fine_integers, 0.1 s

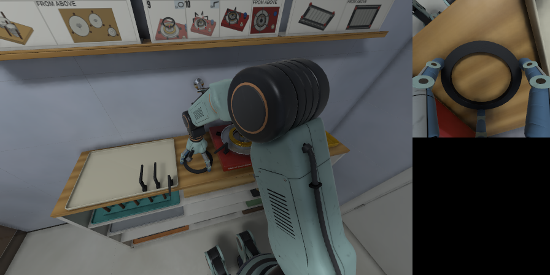R 462 54 13, 0 -1 -100, 94 34 0, 141, tips 0 -78 147, 69 40 146, -67 39 147. Base. Head -23 45. Camera 57 179 584, 65 -27 -71, -39 -92 0
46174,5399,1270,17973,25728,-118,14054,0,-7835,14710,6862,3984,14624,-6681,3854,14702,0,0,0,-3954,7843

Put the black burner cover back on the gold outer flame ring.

46167,5397,1570,17990,25759,-193,12554,0,-5951,15067,4185,2383,15123,-4086,2405,15147,6,-1,0,-3935,7838
